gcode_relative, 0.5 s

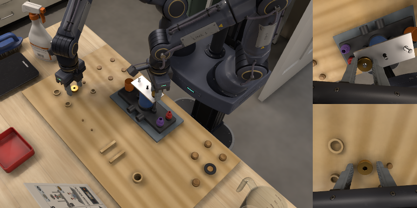R 531 -237 31, 0 0 -100, -97 -25 0, 47. L 379 55 162, 0 0 -100, -43 -90 0, 29. Base. Camera 873 507 1014, -44 -39 -81, -73 68 6

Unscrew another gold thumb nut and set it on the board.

T1 G91 G1 X-1.8 Y1.3 Z26.1 A0.0 B0.1 C-0.5 S50.5
T2 G91 G1 X0.1 Y0.0 Z0.0 A0.2 B0.1 C23.6 S0.1
